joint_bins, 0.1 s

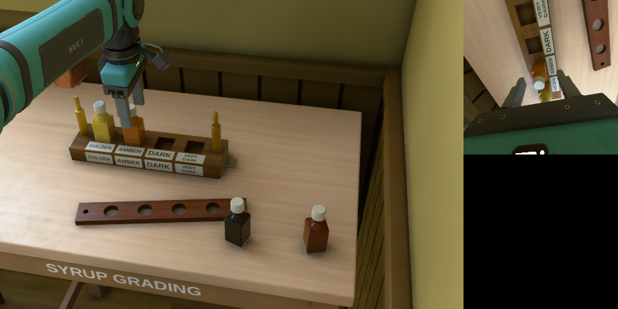R joints 3 -2 103 0 79 -93, 631 -30 113, 0 0 -100, -100 0 0, 63. Camera -159 -390 761, 72 15 -67, 19 -98 -1

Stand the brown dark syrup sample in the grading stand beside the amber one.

135 126 128 128 130 119 145
